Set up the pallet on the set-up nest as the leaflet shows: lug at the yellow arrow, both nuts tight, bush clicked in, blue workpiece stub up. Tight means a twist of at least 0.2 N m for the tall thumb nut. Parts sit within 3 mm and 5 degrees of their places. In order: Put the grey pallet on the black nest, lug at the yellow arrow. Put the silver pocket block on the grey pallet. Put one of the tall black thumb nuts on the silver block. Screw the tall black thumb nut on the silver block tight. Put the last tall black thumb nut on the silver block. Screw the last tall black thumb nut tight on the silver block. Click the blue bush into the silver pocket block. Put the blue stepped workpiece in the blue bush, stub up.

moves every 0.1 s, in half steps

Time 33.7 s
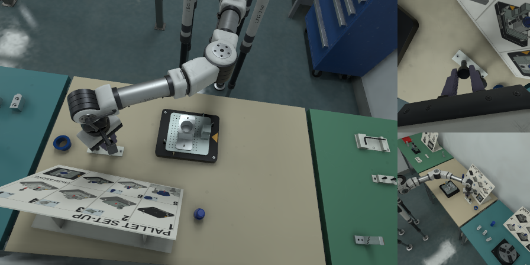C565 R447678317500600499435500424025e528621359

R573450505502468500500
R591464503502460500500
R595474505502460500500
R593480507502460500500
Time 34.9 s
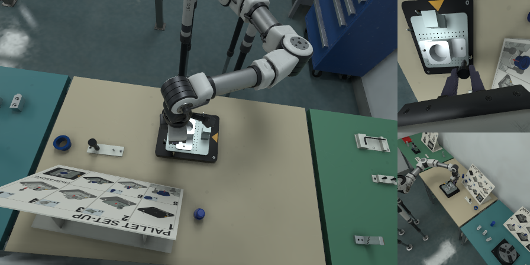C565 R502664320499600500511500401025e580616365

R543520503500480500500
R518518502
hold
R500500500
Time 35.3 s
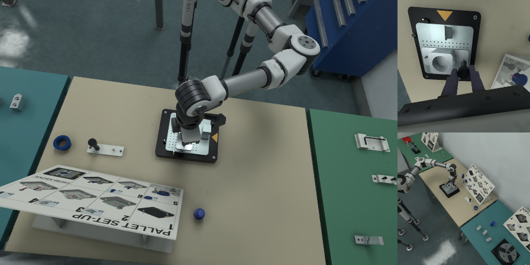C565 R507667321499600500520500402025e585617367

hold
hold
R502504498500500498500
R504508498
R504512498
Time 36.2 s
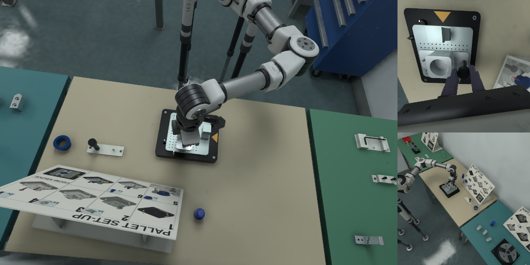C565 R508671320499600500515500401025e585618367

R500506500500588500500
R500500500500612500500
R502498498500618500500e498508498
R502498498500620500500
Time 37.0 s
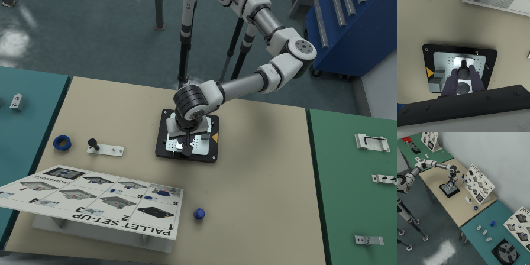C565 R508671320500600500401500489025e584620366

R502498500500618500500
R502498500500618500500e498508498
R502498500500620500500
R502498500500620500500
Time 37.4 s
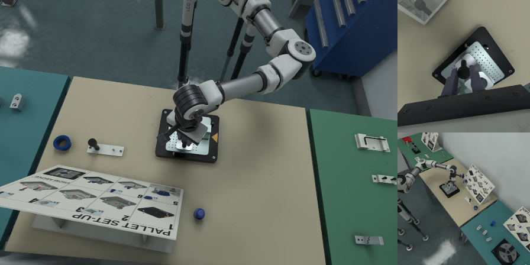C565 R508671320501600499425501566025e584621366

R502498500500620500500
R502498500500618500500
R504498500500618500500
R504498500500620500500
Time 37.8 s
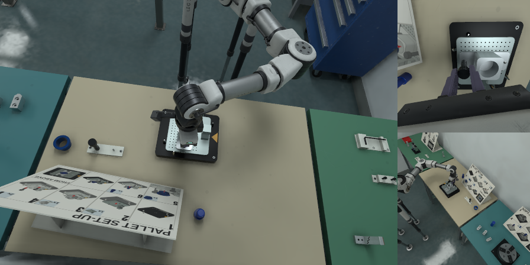C565 R507671320500600499487501599025e585621366

R504498500500620500500
R504498500502618500500e500506500
R504498500502618500500
R504498500500620500500
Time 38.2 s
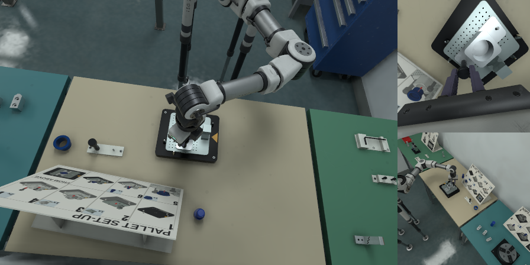C565 R507671320500600499572501569025e585622367

R504498500500620500500
R504498500500618500500
R504498500500618500500
R504498500500620500500
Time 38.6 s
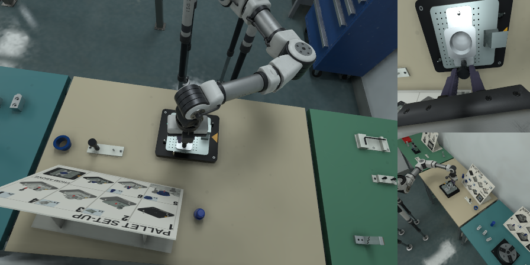C565 R508671320499600500600501493025e585622367

R504498500500620500500
R504498498500618500500
R504498498500610500500e498508498
R504498498500572500500
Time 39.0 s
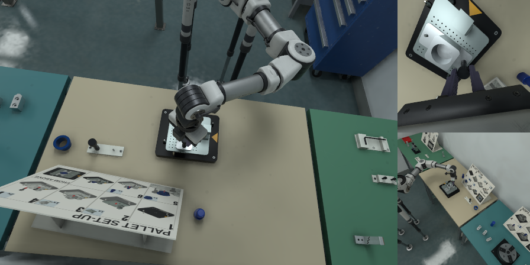C565 R508671320500600500571500430025e585623367

R504498500500530500500
R502498500500506500500
hold
hold
R504498500500498500515
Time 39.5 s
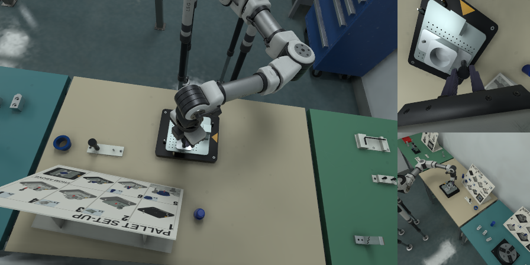C565 R508671320500600500560500420025e585623367

R504498500500498500509
hold
hold
R498500500500474500500
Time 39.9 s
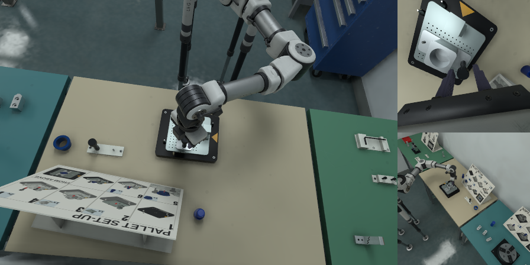C565 R508671320500600500562500421040e585623367

R498502498500430500500
R498502500500396500500
R500500500502384500500
R500500500502382500500
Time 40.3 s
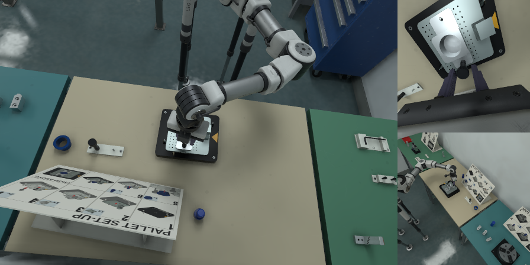C565 R508671320500600500595500470034e585623367

R500500500500380498500
R500500500500380498500e500504500
R500500500500380500500
R500500500500382500500
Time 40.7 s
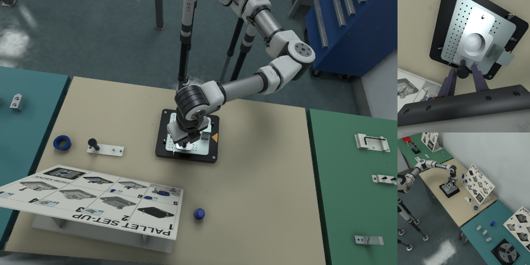C565 R508671320500600500580500559034e585623367

R500500500500382500500
R498500500500380500500
R500500500500380500500
R500500500500380498500
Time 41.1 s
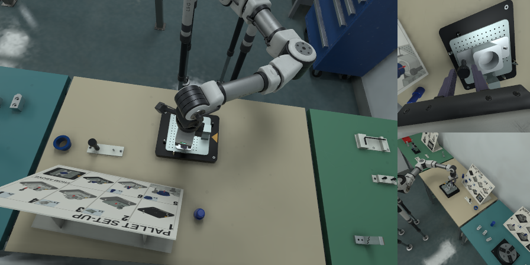C565 R508671320500600500510500599034e585622367

R500500500500382498500
R500500500500382500500e500502500
R500500500500380500500
R502500500500380500500
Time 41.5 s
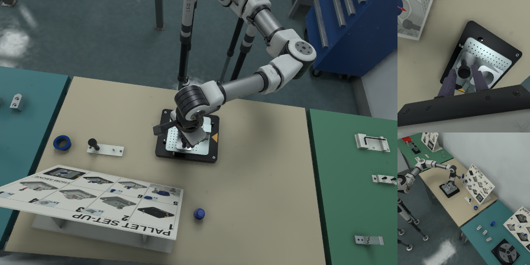C565 R508671320500600500433500575034e585621367

R500498500500380498500
R500500500500382500500e500498500
R500500500498382500500
R500500500498380500500
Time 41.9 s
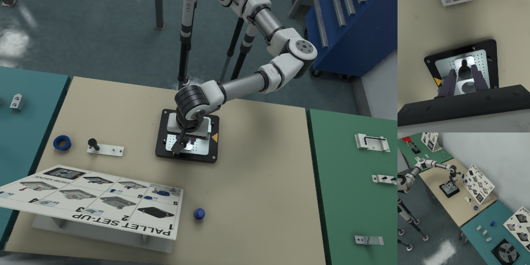C565 R508671320500600499400500501034e585621367

R500500500500380500500e500498500
R500500500500380500500
R500500500500382500500
R500500500500382500500
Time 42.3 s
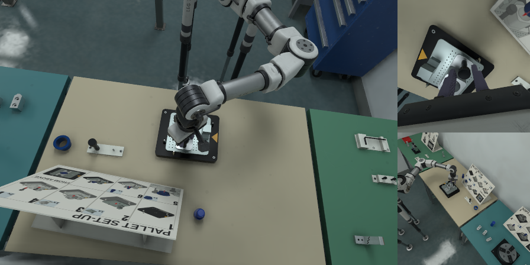C565 R508671320500600499432499427034e585620367

R500500500500380500500e500500500
R500500498500380498500
R500500500500380500500
R500498500500406500466
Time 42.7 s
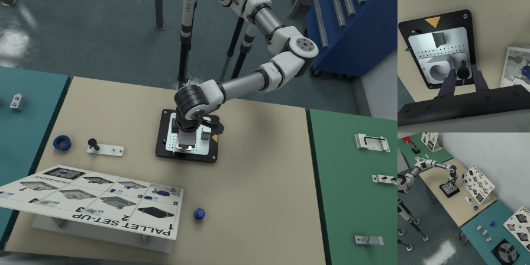C565 R508671320500600499508499400034e585619367

R500500500500448500500
hold
R500502500
R500500500500526500500
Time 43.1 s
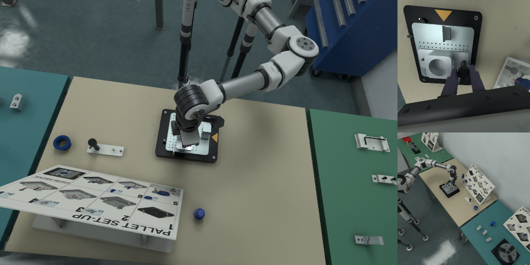C565 R508671320500600500521500402025e585618367

R502500498500570500500
R502500498500604500500
R502500498500618500500e502514500
R502500500500620500500
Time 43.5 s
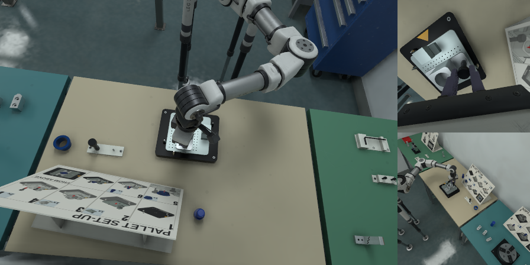C565 R508671320500600499452500412025e585619367

R502500500500622500500
R502500500500620500500
R502500500502620500500
R502500500502620500500
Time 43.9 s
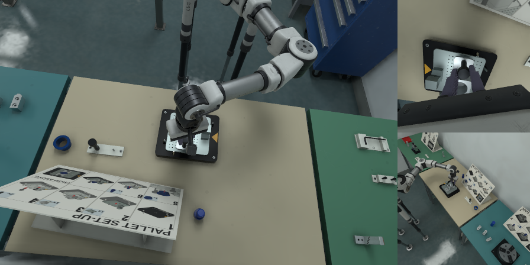C565 R508671320500600500403500477025e585620367

R502500500500620500500
R502500500500620500500e500508500
R502500500500620500500
R504500500500622500500
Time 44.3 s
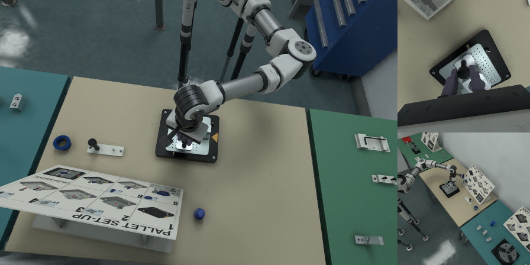C565 R507671320500600499417500556025e585621366

R504500500500622500500
R504500500502620500500
R504500500502620500500
R504500500500620500500
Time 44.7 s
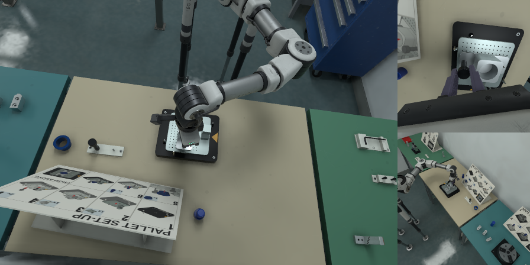C565 R507671320500600500487500599025e585621366

R504500500500620500500
R504500500500620500500e498508498
R504500500500620500500
R504500498500620500500
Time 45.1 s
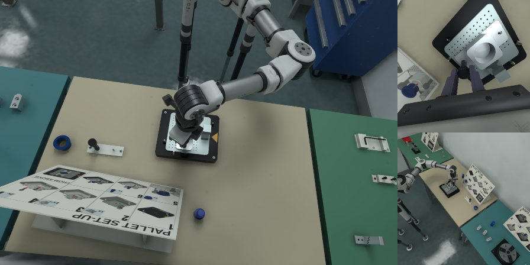C565 R507672320500600500564500577025e585622366

R504500498500620500500
R504500498500620500500
R504500498500620500500
R504500498500620500500
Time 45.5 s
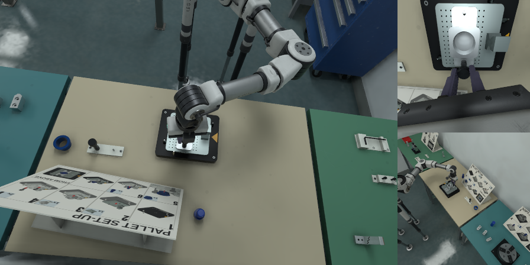C565 R508672320500600500600500504025e585622366

R504500498500620500500
R504500498500620500500
R504500498500620500500e498508498
R502500498500596500515
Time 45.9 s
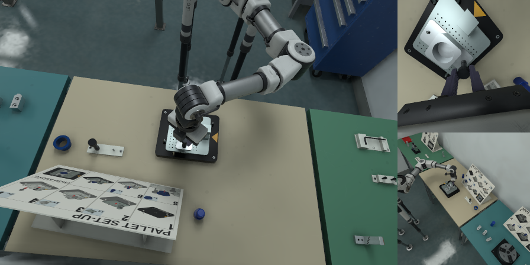C565 R508672320500600500577500436025e585623366

R502500498500550500509
R502500498500516500500
hold
hold
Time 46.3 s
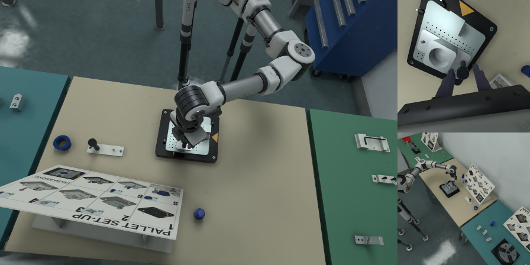C565 R508672320500600500561500421034e585623366

hold
hold
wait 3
R500500500500454500500
R500500500500406500500
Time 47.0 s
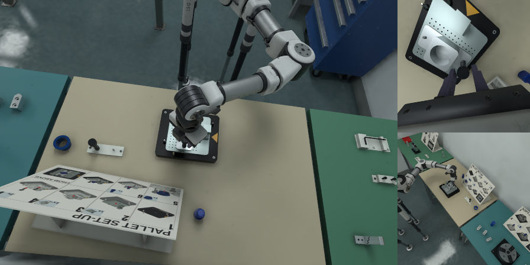C565 R508672320500600500575500434034e585623366

R500500500500382500500
R500500500500382500500
R500500500500380500500
R500500500500380500500e500502500
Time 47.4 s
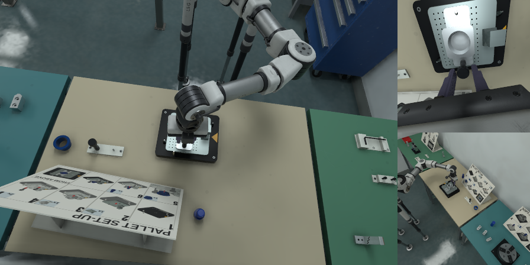C565 R508672320500600500600500501034e585622367

R500500500500380498500
R500500500500382498500
R500498500500382500500
R500500500498380500500e500504500
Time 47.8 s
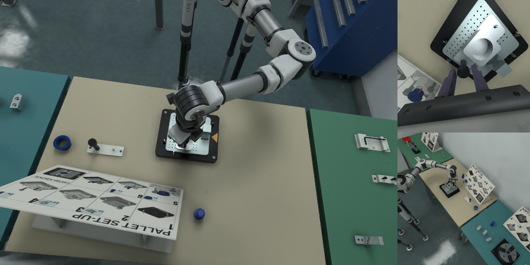C565 R508671320500600500559500581034e585622366

R500500500500380500500
R500500500500380500500
R500498500500382500500
R500502500500382500500
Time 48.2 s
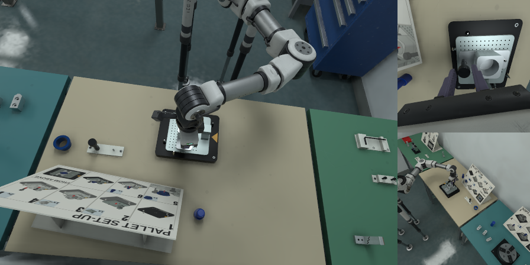C565 R508671320500600500480500598034e585622367

R500502500500380500500e498500498
R500500500500380500500
R500500500500380500500
R500502500500382498500
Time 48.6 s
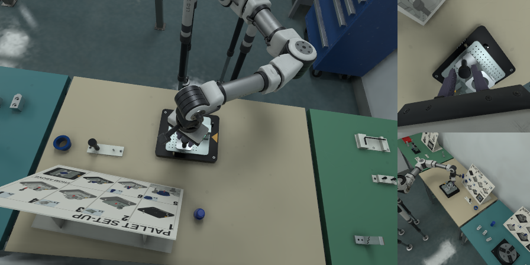C565 R508672320500600500414500550034e585621367

R500500500500382498500e500500500
R500500500498382500500
R500500500498380500500
R500500500500380500500
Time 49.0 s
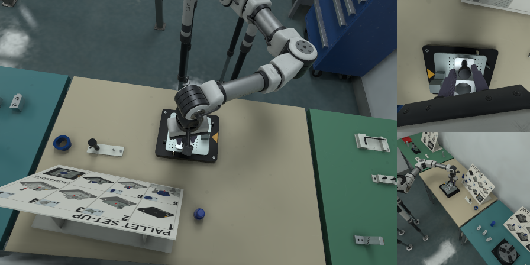C565 R508672320500600499405500470034e585621367

R500498500500380500500
R500500500500380500500
R500500500500380500500e500500500
R500500500500382500500
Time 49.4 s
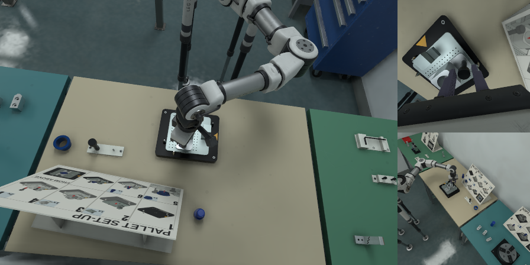C565 R508672320500600499458499409034e585620367

R500500500500382500500
R500498500500388500466
R500500500500426500500
R500500500500468500500
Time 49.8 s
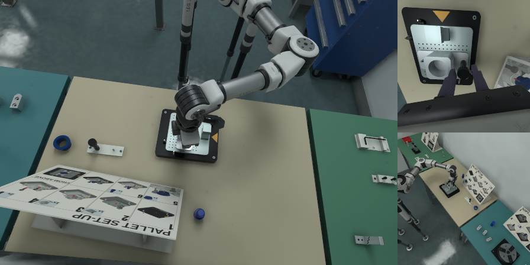C565 R508671320500600499518499402034e585619367

hold
R502500498500506500500
R502500498500546500500
R500500498500590500500
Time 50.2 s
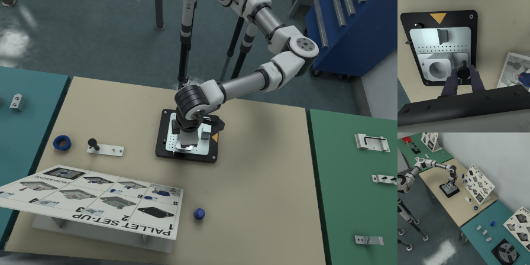C565 R508672320500600500501500400025e585619367

R500500498500616500500e498508498
R500500498500620500500
R500500500500620500500
R502500500500620500500
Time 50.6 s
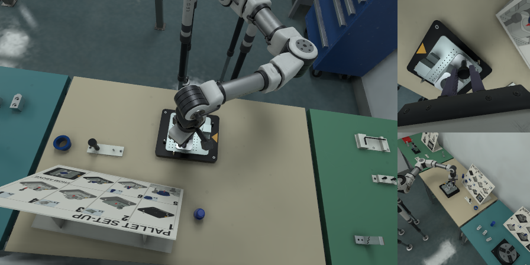C565 R508672320500600500435500424025e585620367

R502500500500620500500
R502500500500618500500
R502500502500618500500e498510498
R502500502500620500500
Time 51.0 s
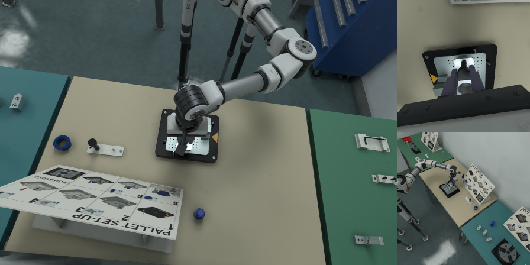C565 R508672320500600499400500508025e585620367

R502500502500620500500
R502500502500620500500
R504500502502620500500
R504500502502620500500
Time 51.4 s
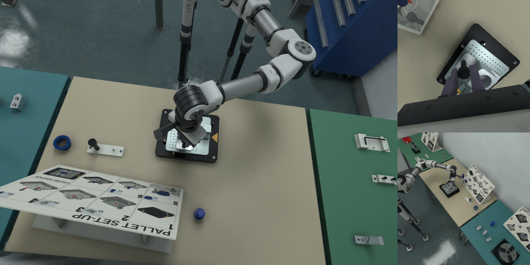C565 R507672320500600499431500573025e585621366

R504500502502618500500
R504500500502618500500
R506500499502620500500
R506500499500620500500
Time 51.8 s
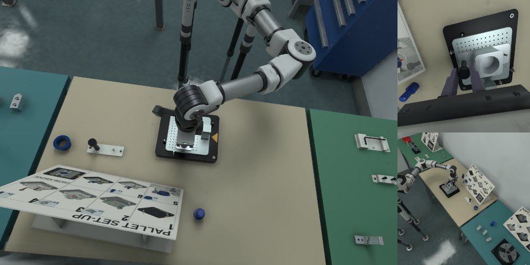C565 R507672320500600500518500598025e584621366

R506500499500620500500
R506500497500618498500
R506500497500618498500e498508498
R506500497500618500500
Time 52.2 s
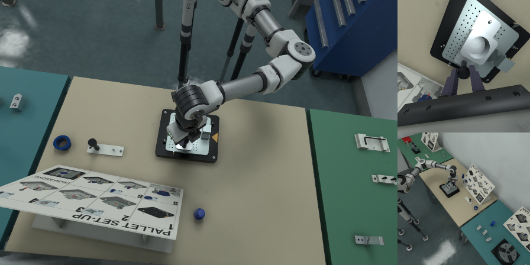C565 R507672320500600500585500553025e585622366

R506500497500620500500
R504500498500620500500
R504500496500620500500
R504500496500618500500
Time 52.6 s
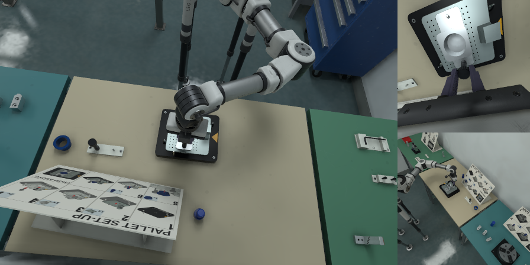C565 R508672321500600500596500472025e585623366

R504500496498618500500
R502500496498612500514
R502500496498574500509
R502500498500530500500
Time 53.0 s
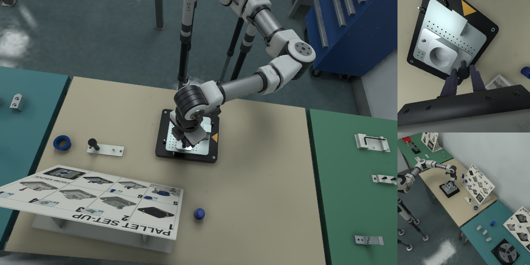C565 R508672320500600500563500422027e585622366

hold
hold
hold
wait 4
R498500500500454500500e500508500
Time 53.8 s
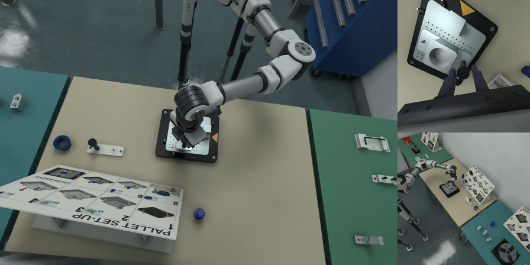C565 R508672320500600500561500421034e585622366

R498500500500408500500
R500502500500382500500
R500500500500382500500
R500500500500382500500
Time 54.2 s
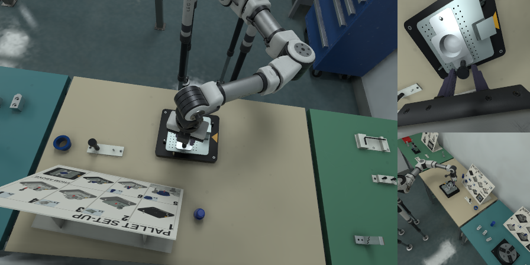C565 R508672320500600500598500480034e585623366

R500500500500380498500
R500500500500380498500e500504500
R500500500500380500500
R500500500498382500500
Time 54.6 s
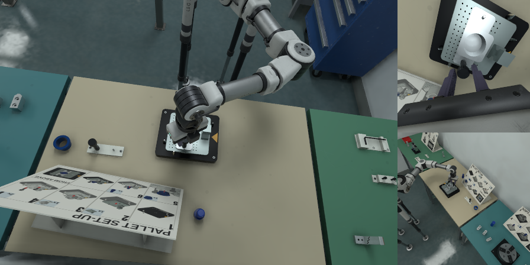C565 R508672320500600500580500559034e584623366

R500500500500382500500
R500500500500382500500
R500500500500380500500
R500500500500380498500
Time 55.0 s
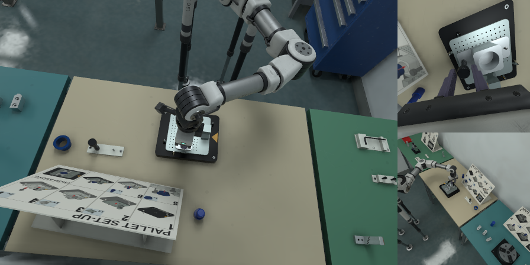C565 R508672320500600500511500599034e585622367

R500500500500380500500e500500500
R500500500498382500500
R500500500498382500500
R500498500500380500500e500498500
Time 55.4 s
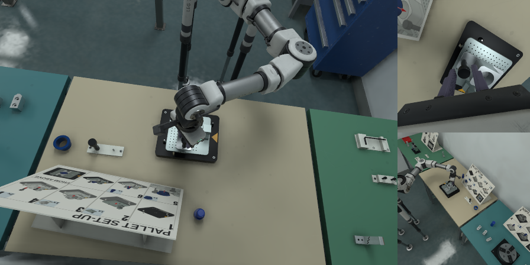C565 R508672320500600499442500581034e585621367

R500500500500380500500
R500502500500380500500
R500500500500382500500
R500500500500382500500e500502500
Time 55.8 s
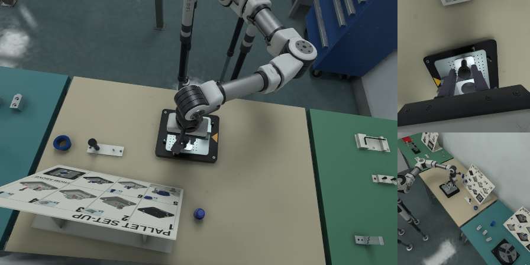C565 R508672320500600500401500511034e585620367

R500500500500380500500
R500500500500380500500
R500498500500382500500
R500500500500382500500
